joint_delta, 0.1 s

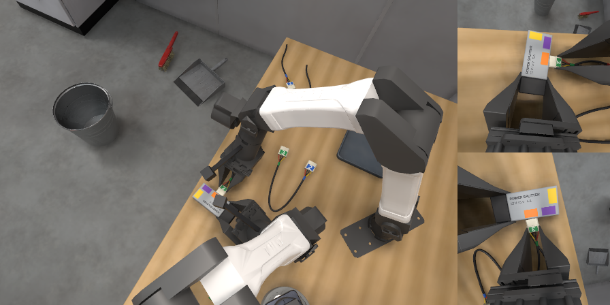R joints 35 24 107 46 67 95, 302 -1 21, -17 35 -92, 87 50 3, 20. L joints 80 29 108 55 126 -70, 244 23 17, 55 27 -79, 44 -90 0, 45. Camera 89 84 729, 37 -17 -91, -42 -91 0

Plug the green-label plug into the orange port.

R500501500500500502490 L500500500500500500490
